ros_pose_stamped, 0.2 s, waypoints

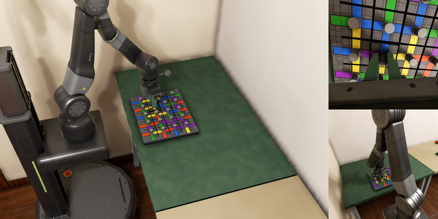R 414 31 39, 7 -8 -99, 21 -97 9, 14. Base. Camera 143 -1078 1079, 20 70 -69, 96 -28 0
pose: {position: {x: 0.4137, y: 0.0308, z: 0.0386}, orientation: {x: 0.993, y: 0.109, z: 0.032, w: 0.042}}
gripper: {position: 0.0140}
base: {forward: 0.0000, left: 0.0000, turn_left: 0.000}

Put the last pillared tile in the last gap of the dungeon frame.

pose: {position: {x: 0.4149, y: 0.0301, z: 0.0343}, orientation: {x: 0.994, y: 0.109, z: 0.008, w: 0.009}}
gripper: {position: 0.0092}
base: {forward: -0.0001, left: 0.0000, turn_left: 0.000}
